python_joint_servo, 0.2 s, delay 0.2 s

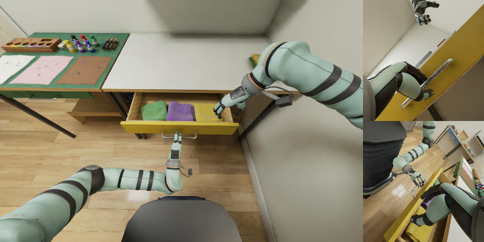R joints 72 67 -43 115 128 -96 0, 469 -168 872, 1 -20 -98, 0 98 -20, 44, tips 13 11 104, 18 68 105, 3 68 105. L joints 47 23 -89 93 -37 -114 146, 470 13 693, 93 -7 -37, -36 3 -93, 15, tips 13 -23 104, 18 -50 105, 3 -50 105. Torso joints 134. Base. Head 0 41. Camera 219 -1 1224, 54 0 -84, 0 -100 0
right.servo_j([1.264, 1.175, -0.746, 2.011, 2.234, -1.671, 0.008])
right.gripper.move(0.044)
right.move_thumb(0.013, 0.011, 0.104)
right.move_index(0.018, 0.068, 0.105)
right.move_middle(0.003, 0.068, 0.105)
left.servo_j([0.813, 0.409, -1.550, 1.621, -0.652, -1.985, 2.550])
left.gripper.move(0.015)
left.move_thumb(0.013, -0.023, 0.104)
left.move_index(0.018, -0.050, 0.105)
left.move_middle(0.003, -0.050, 0.105)
torso.move(0.134)
base.move(0.000, 0.000, 0.000)
head.move(0.001, 0.722)

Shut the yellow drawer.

right.gripper.move(0.045)
left.gripper.move(0.001)
left.move_thumb(0.013, -0.029, 0.104)
left.move_index(0.018, -0.042, 0.106)
left.move_middle(0.003, -0.043, 0.105)
head.move(0.000, 0.722)
